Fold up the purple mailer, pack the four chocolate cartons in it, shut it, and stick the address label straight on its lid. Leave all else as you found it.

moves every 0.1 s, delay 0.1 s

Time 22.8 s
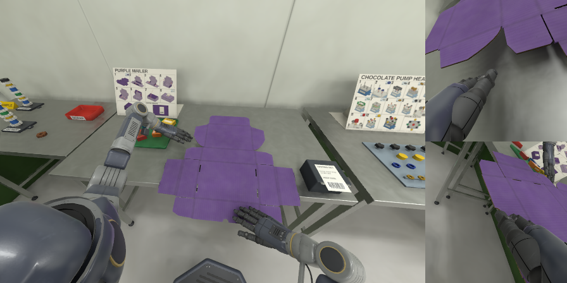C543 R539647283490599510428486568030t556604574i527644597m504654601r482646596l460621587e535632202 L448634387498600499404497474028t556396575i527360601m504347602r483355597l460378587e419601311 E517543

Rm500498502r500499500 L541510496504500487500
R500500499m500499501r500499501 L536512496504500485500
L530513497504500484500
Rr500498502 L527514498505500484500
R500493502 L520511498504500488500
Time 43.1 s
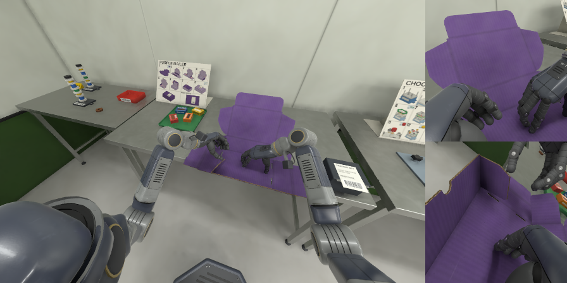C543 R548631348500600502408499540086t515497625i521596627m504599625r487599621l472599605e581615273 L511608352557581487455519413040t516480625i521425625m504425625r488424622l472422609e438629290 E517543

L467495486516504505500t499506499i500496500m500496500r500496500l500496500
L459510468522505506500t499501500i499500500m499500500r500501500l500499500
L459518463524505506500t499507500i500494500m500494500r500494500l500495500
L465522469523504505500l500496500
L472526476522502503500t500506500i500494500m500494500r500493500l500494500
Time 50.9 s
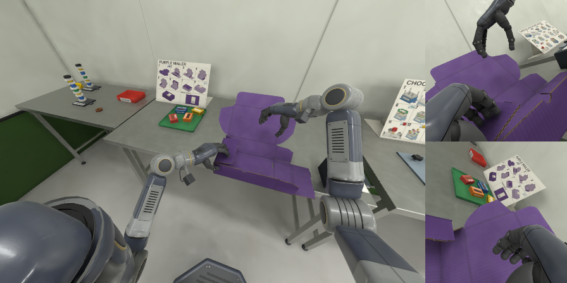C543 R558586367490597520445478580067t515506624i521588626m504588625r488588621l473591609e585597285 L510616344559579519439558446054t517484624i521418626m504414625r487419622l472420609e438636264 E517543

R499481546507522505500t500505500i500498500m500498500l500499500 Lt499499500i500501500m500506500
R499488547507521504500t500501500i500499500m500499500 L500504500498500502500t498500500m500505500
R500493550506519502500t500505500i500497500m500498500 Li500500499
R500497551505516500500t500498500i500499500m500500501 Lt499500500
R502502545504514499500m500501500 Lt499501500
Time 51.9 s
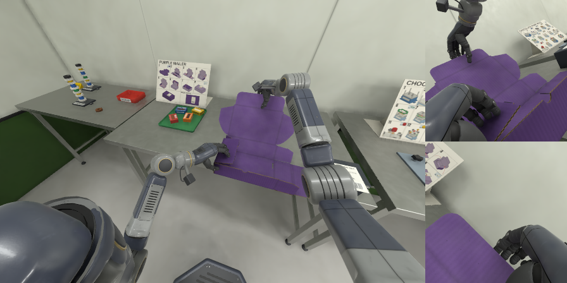C543 R559581408499591541499459591064t515507625i521587626m504587625r488588621l473585610e571583296 L510616344558579519439558446055t516486624i521417626m504414625r487419622l472420609e438636265 E517543

R491482463503494500500t500507500i500494500r500495500l499499499 L499504499
R489480461502494500500t501513499i500489500m500497499l499499499e512514491 Lr500501500
R489482460502494500500t501521497i500484500m500495499l499500499 Lr500501500
R489485459503493500500t501513498i500489500m500497499l499502498
R489488458503493501500t499489500i500501500m500500501r500501500l499505498 Lr500501500
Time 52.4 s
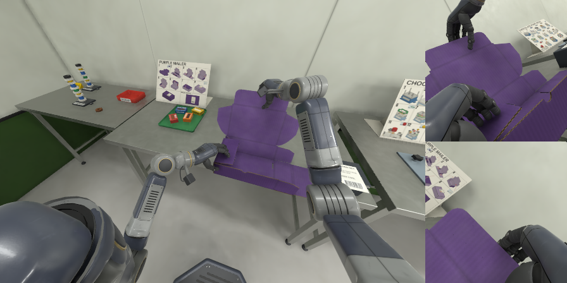C543 R554571389495588547490453588046t516522624i521582625m504583625r488582621l473581611e577593290 L510616344558579519439557446055t516486624i521417626m504415625r487419622l472420609e438636265 E517543

R489490459502494501500t499484502i500504500m500500501r499500500l500503498
R489494462502494500500r499500500l500502499
R490499465502494500500t500496500r500499500l500499500
R490501468502495501500i500499500m500499500l500499500
R491501470502496501500t500502500i500499500r501497500l500497500
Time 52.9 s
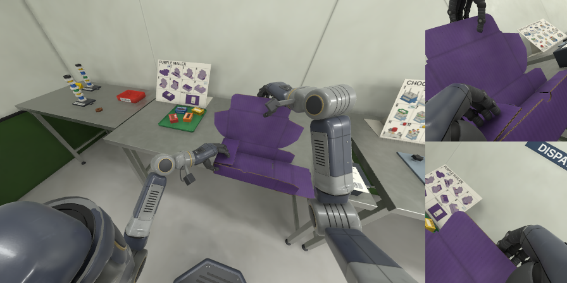C543 R547567368488585551481447583055t515512624i521582625m504582625r487582621l473584609e579602284 L510616344558580518439557446055t516486624i521417626m504416625r487419622l472420609e438636265 E517543

R492501471502495501500t500501500i500498500m500499500r500499500l500499500
R493502474502495500500
R495501485i500498500
R498500495
Ri500498500
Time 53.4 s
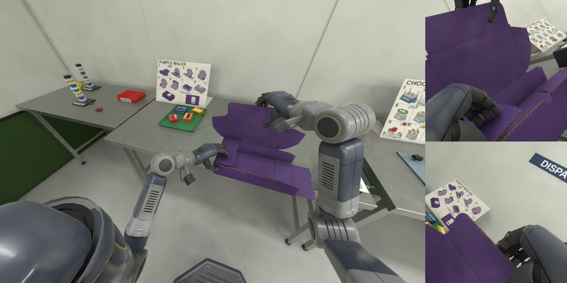C543 R543567355484583554476444579053t515513624i521581625m504581625r487581622l472583609e579609280 L510616344558580518438557446055t516487624i521417626m504417625r487419622l472420609e438636265 E517543

Ri500498500
hold
Ri500498500
hold
R499499499
Ri501498501
R499500499
Ri501498500
hold
L502502500500504504500t499500500m500501500r500500499
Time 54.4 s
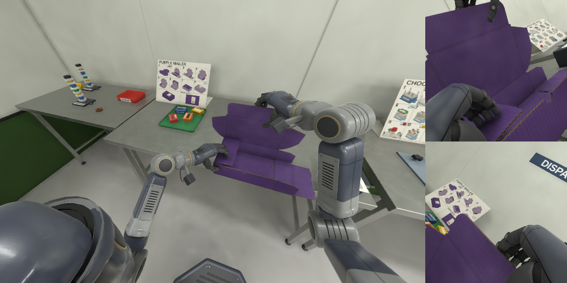C543 R543567355484583553476444579051t515514624i521579626m504581625r487581621l472583609e579609280 L510616344558580518438557446055t516487624i521417626m504417625r488419622l472420609e438636265 E517543

L505503501502513511500t499502500i500499500m500499500r500498500l500497500
R500500500 L506505501500515515500t499501500i500501500m500501500l500496500
R500500501i499500500 L504507501496509518500m500501500
R505495510 L502507500494503516500t499496500m500501500l500502500e483478539
R513486527 L501505500495501512500t499492500i500502500m500501500
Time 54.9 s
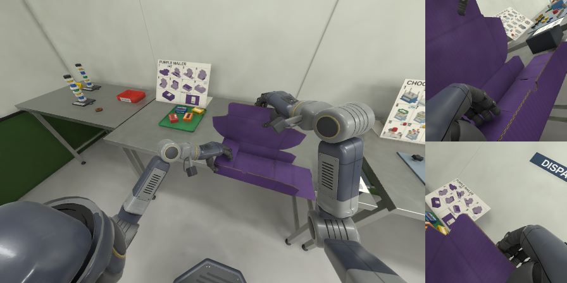C543 R543567356484583553476444579051t515514624i521579625m504581625r487581621l472583609e579609280 L512619343540591508419540457056t516489624i521417626m504418625r487416622l472416609e427629282 E517543

R513478524499499500500i500501500 L499504500497500507500
R505473501497496499500 Lr500501500
R505477477493491497500
R515488461487486494500 Lr500501500
R519499456485482492500e523478499 Lt499499500i500499500r500501500
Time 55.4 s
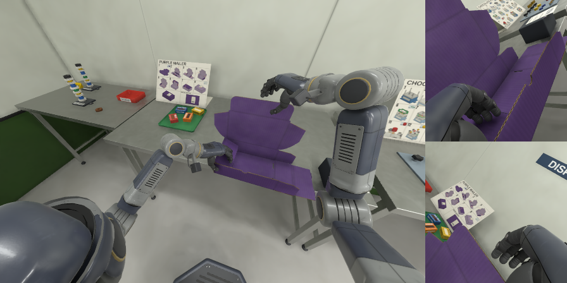C543 R548557356482588544466452581052t515514624i521580625m504581625r487581621l472583609e583596287 L511620343533594505416532456050t516484625i521419626m504417625r487414622l472419609e425624289 E517543

R513507459487481492500e519486496 Lt499500500
R505520463489481492500e523497487 Lt499501500i500498500
R499536465490481492500e532507475 Lt499502500m500499500
R497549468491482493500e533514467
R497557474491482493500e522521469 Li500499500
